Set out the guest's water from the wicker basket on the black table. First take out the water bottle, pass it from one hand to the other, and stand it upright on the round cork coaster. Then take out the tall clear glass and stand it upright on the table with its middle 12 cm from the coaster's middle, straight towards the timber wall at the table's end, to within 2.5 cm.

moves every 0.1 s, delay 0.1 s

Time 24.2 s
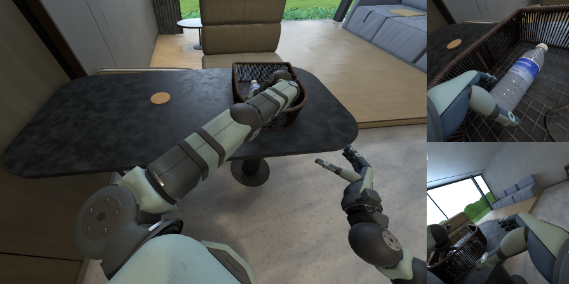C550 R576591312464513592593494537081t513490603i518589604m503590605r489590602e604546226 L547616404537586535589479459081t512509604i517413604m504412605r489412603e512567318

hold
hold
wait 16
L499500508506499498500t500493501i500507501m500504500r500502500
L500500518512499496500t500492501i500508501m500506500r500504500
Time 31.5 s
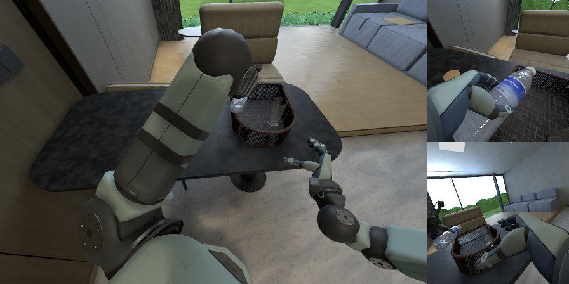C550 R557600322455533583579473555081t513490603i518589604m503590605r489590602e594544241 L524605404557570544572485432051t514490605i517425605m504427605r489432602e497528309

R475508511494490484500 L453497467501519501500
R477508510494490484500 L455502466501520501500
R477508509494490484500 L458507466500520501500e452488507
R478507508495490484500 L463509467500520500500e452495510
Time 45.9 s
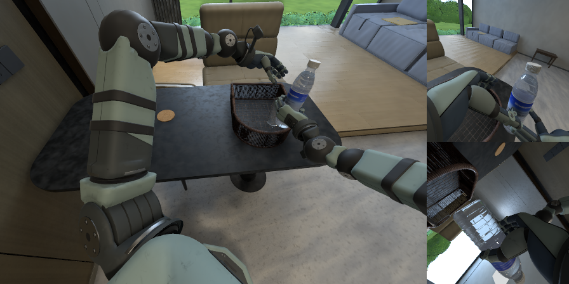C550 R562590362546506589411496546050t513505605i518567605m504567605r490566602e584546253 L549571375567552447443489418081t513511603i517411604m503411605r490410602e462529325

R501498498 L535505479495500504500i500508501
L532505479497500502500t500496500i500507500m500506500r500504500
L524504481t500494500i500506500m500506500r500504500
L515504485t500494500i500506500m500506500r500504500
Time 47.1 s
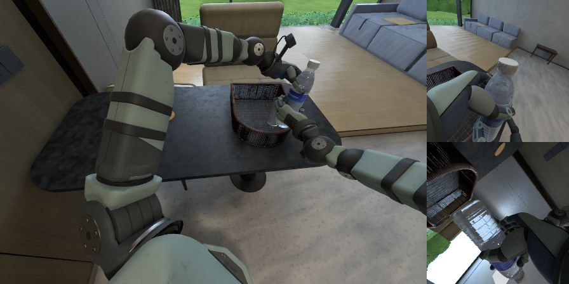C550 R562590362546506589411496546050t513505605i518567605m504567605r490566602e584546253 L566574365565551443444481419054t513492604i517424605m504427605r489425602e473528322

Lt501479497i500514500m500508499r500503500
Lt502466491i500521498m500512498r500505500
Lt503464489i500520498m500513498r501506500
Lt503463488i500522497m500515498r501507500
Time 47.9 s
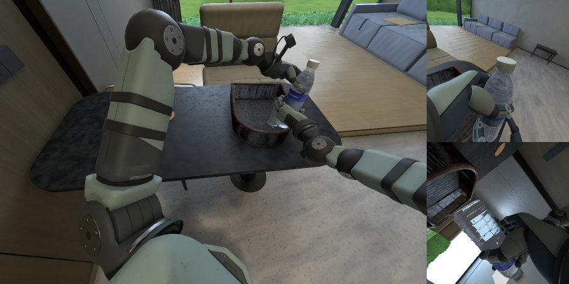C550 R562590362546506589411496546051t513504605i518567605m504568606r490567602e584546253 L566574365565551443444481419046t514488604i518430605m503428605r490425602e473528322

Ri499501500m500501500r500501500
Rt499501500r500501500
Rt499499500i500502500m500503500r500503500
Rt499496500i500508500m500509500r500509500
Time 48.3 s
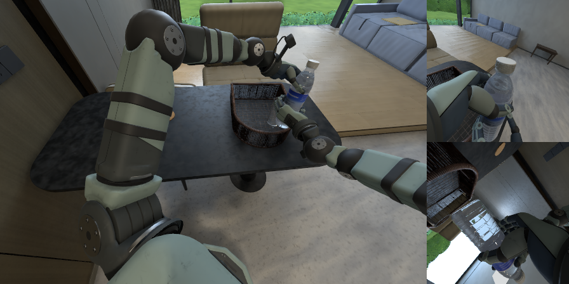C550 R562590362546506589411496546056t514501604i518570605m504570606r490568602e584546253 L566574365565551443444481419045t513487604i518431605m503428605r490426603e473528322

Rt499493500i500512500m500513499r500513500
Rt499490499i500512500m499512500r500513500
Rt500491498i500511499m499511499r500512500
Rt500495499i500508499m499509500r500510500
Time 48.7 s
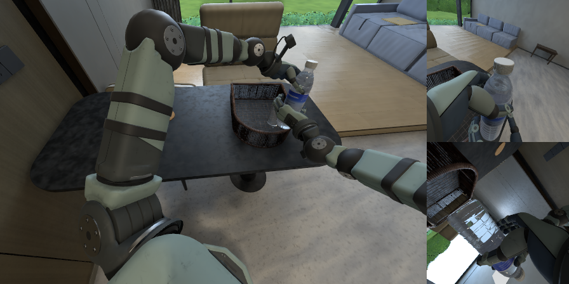C550 R562590362546506589411495546074t512494604i518581606m504581605r490580602e584546253 L566574365565551443444481419045t513487604i518431605m503428605r489426603e473528322

R500499498r500506500
Rm500503500
R499498496 L499498498500500501500
R495496484
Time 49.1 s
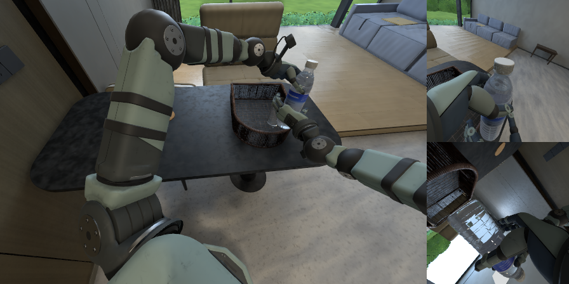C550 R562590362546506589411496546081t512489603i518589604m503590605r490590602e584546253 L566574365565551443444481419045t513487604i518431605m503428605r489426603e473528322

R491493469500500501500 L497498499
R489491456499500502500e511483478 L487500504501497500500
R492492449499500502500e514484473 L473503510501495499500
R506500450498501503500e519491471 L461506516502493499500
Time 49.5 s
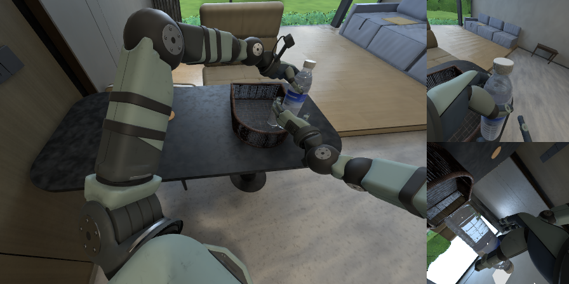C550 R559588353546507589411495546081t512489603i518589604m503590605r490590602e587541246 L565574365565551443444481419045t513487604i518431605m503428605r489426603e472527322

R521507454497502506500e524499468 L454508521502492500500
R531507458495503510500e525500462 L453509522502491500500
R534505459493503513500e522497456 L454510522502491500500
R533501460492504514500e517494453 L453509521502491500500
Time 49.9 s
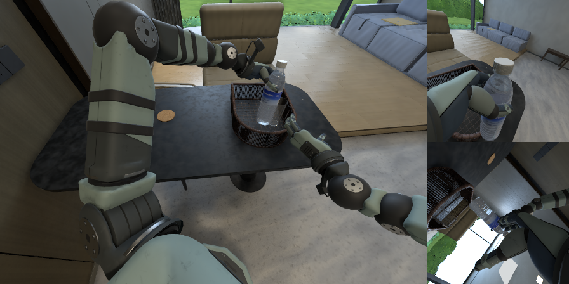C550 R566590331547516587413489549081t512489603i518589604m503590605r490590602e596538232 L547579375572552454455484412045t513487604i518431605m503428605r489426603e461526322

R532499462491505515500 L451509521502491500500
R528498467492504515500 L451508521502492499500
R525498472493504513500 L452508521502492499500e481506503
R521499478494503510500 L452509523502491500500e481506502
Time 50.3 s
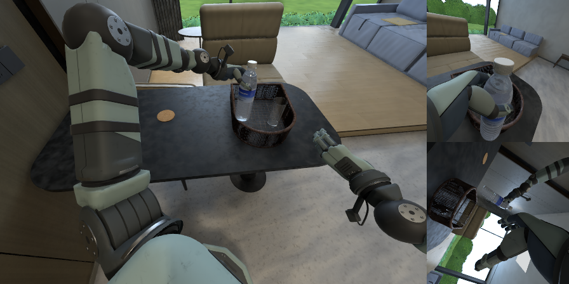C550 R579590316546535581420478556081t512489603i518589604m503590605r490590602e601535213 L527583385578552465466487407045t513487604i518431605m503428605r489426603e450527323

R514499484495502508500 L452509522502490500500e480508502
R507499491 L452509521502490500500
L452509521502490499500
L452508521502490499500
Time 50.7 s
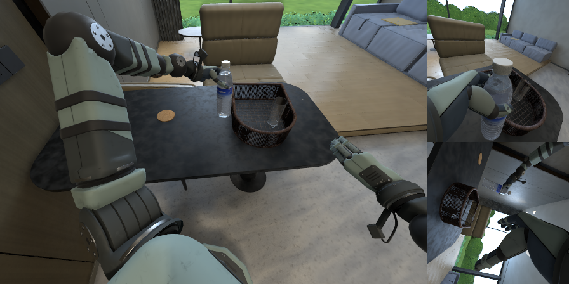C550 R585590310544546577425472560081t512489603i518589604m503590605r490590602e601534202 L509587394582552475478489403045t513487604i518431605m503428605r489426603e441530323

R500500499 L452508521502489500500t504464488i498521496m501515497r500506499
L453507520503489500500
L453508520503488499500
L452508520503488499500m501514497r501507500
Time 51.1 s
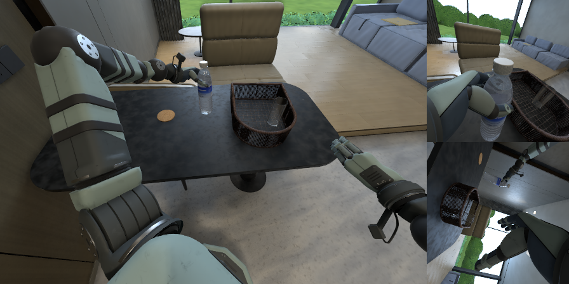C550 R586590310544546577425473560081t512489603i518589604m503590605r490590602e602534202 L487593405585552492495492400045t513487604i517431605m503429605r489427602e433534324

L451508520503488500500
L452507520503488500500
L453507520503487499500
L452507519502486499500
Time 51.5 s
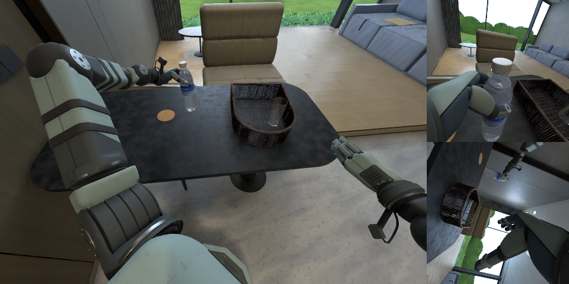C550 R586590310544546577425473560081t512489603i518589604m503590605r490590602e602534202 L466597415586551509512496401045t514487604i516431605m503429605r489427602e425541324

L453508519502487499500
L453509519503487499500
L455512518503487499500
L463516515503489499500
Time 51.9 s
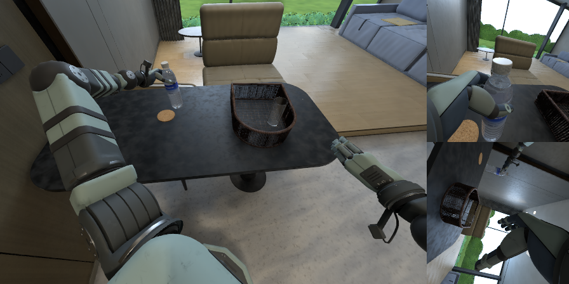C550 R586590310544546577425473560081t512489603i518589604m503590605r490590602e602534202 L446602424583549527531499405045t514487604i516431605m503429605r489427602e419549325

L471522511502492500500
L484522505501495500500
L493518501
L499508498
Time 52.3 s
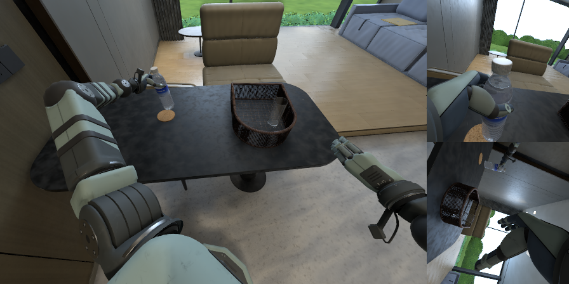C550 R586590309544546577425473560081t512489603i518589604m503590605r490590602e602534202 L434611430580547538542501409045t514487604i516431605m503429605r489427602e416560327

L501501497
Lt502464487
hold
L500497498
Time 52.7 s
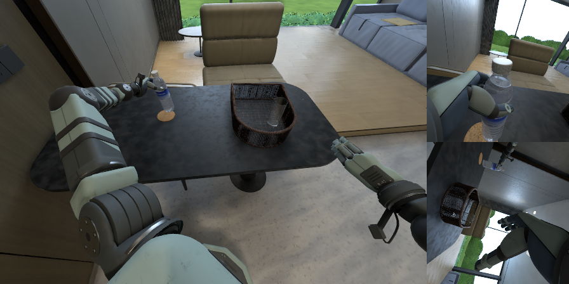C550 R586590309544546577425473560081t512489603i518589604m503590605r490590602e602534202 L433614430579547538543501410045t514487604i516431605m503429605r489427602e416563327

hold
L499501494500500503500
L496509488499500507500
L495515487499500508500
